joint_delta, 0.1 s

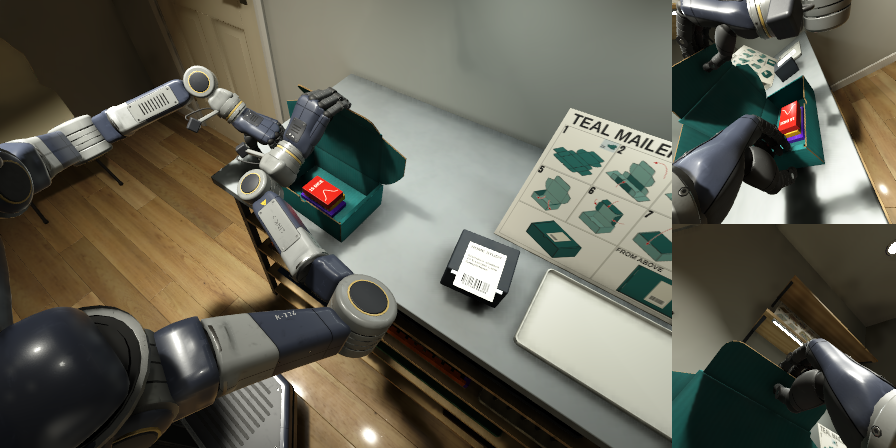R joints 17 66 -92 90 -49 -75 99, 631 4 1085, 97 1 -24, 24 1 97, 3, tips 16 36 123, 23 56 125, 4 53 124, -13 55 122, -28 65 109. L joints 48 64 -71 80 94 -68 -47, 543 139 906, 8 -17 -98, -35 92 -19, 26, tips 15 -26 124, 21 -68 126, 4 -66 125, -12 -68 121, -28 -70 109. Torso joints 530. Base. Camera 184 -420 1505, 43 41 -80, 67 -74 -3

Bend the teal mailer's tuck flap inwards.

R490469451438372463595497t504535482i496477490m501491495r501494497l501496500 L496498493494495499498502t500500500i500500500m500496502r500500500 B500500500
